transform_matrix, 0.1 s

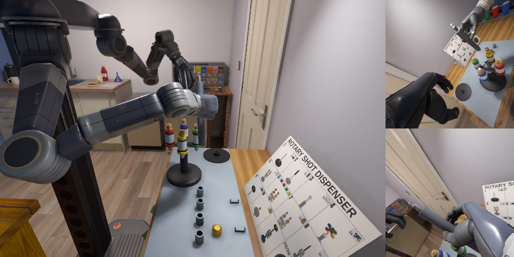R 490 -77 357, -21 89 -41, 98 21 -5, 20, tips 14 30 124, 23 64 126, 6 65 125, -10 42 56, -22 42 51. L 410 174 369, 0 0 -100, -85 52 0, 44, tips 15 -17 124, 24 -76 125, 6 -76 125, -10 -40 66, -22 -39 59. Base. Camera 485 -734 565, -3 91 -42, 100 4 0
right matrix: -0.043 0.977 -0.210 0.490 0.412 0.209 0.887 -0.077 0.910 -0.048 -0.411 0.357; gripper: 0.020; thumb: 0.014 0.030 0.124; index: 0.023 0.064 0.126; middle: 0.006 0.065 0.125; ring: -0.010 0.042 0.056; little: -0.022 0.042 0.051
left matrix: -0.520 -0.854 0.001 0.410 -0.854 0.520 -0.001 0.174 0.000 -0.002 -1.000 0.369; gripper: 0.044; thumb: 0.015 -0.017 0.124; index: 0.024 -0.076 0.125; middle: 0.006 -0.076 0.125; ring: -0.010 -0.040 0.066; little: -0.022 -0.039 0.059
base: 0.000 0.000 0.000

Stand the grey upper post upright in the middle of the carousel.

right matrix: -0.031 0.970 -0.242 0.467 0.258 0.241 0.936 -0.060 0.966 -0.033 -0.258 0.372; gripper: 0.005; thumb: 0.017 0.050 0.118; index: 0.022 0.053 0.122; middle: 0.006 0.056 0.121; ring: -0.011 0.042 0.056; little: -0.021 0.041 0.051
left matrix: -0.440 -0.898 0.000 0.409 -0.898 0.440 -0.001 0.156 0.001 -0.001 -1.000 0.369; little: -0.021 -0.039 0.058
